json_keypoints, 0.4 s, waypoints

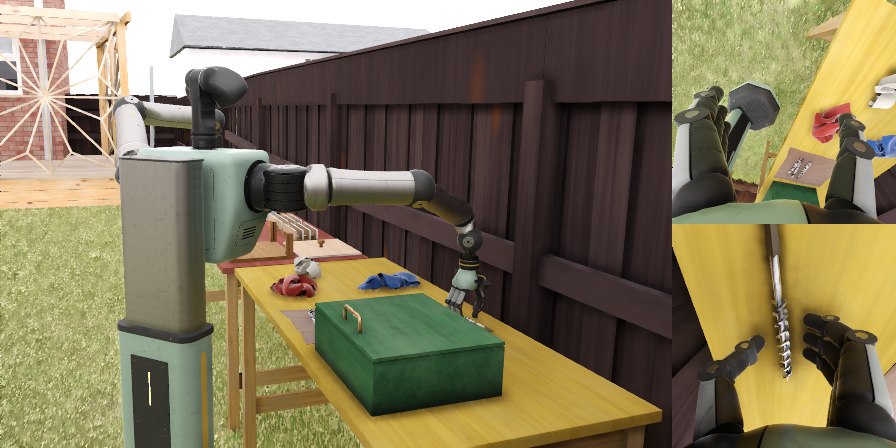R 581 -569 24, 0 0 -100, -80 60 0, 44, tips 0 -32 145, 23 30 146, 0 30 147, -23 30 146. L 536 342 293, -1 0 -100, 87 -50 -1, 126, tips 0 76 145, 23 -74 147, 0 -74 147, -23 -74 147. Base. Camera -1249 -1018 634, 88 43 -18, 44 -90 1
{"right": {"points": [580.4, -568.6, 144.5, 606.3, -588.0, 24.6, 555.2, -550.0, 24.3], "thumb": [0.0, -31.7, 144.7], "index": [23.0, 29.9, 146.3], "middle": [0.0, 29.7, 146.6], "ring": [-23.0, 29.6, 146.4]}, "left": {"points": [536.9, 342.3, 413.3, 599.2, 306.0, 292.8, 472.3, 378.4, 293.8], "thumb": [0.0, 75.7, 144.9], "index": [23.0, -74.0, 146.6], "middle": [0.0, -74.0, 146.6], "ring": [-23.0, -74.0, 146.6]}, "base": [0.0, 0.0, 0.000]}

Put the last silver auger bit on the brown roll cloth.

{"right": {"points": [580.3, -569.0, 137.2, 606.6, -588.3, 17.3, 554.5, -550.4, 17.1], "thumb": [0.0, -31.8, 144.6], "index": [23.0, 30.0, 146.2], "middle": [0.0, 30.4, 146.5], "ring": [-23.0, 29.7, 146.4]}, "left": {"points": [536.9, 342.6, 413.2, 599.3, 306.1, 292.7, 472.4, 378.5, 293.6]}, "base": [0.1, 0.1, 0.000]}
